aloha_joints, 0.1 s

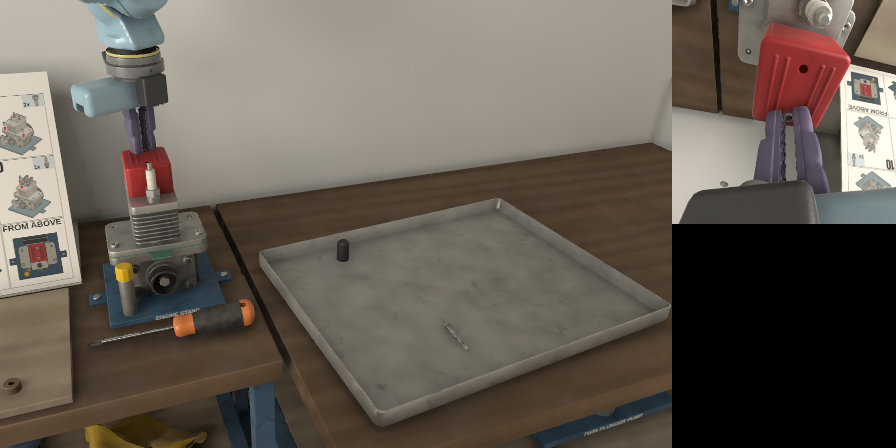R joints 8 35 -19 79 -11 80 103, 597 -195 206, 0 0 -100, -44 90 0, 7. Torso joints 480. Base. Camera -201 -146 507, 81 -33 -48, -36 -93 3
[0.147, 0.606, -0.332, 1.379, -0.197, 1.401, 1.789, 0.10, 0.480, 0.000, 0.000, 0.000]

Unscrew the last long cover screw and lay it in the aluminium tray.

[0.218, 0.599, -0.210, 1.374, -0.265, 1.392, 1.361, 0.01, 0.480, 0.000, 0.000, 0.000]
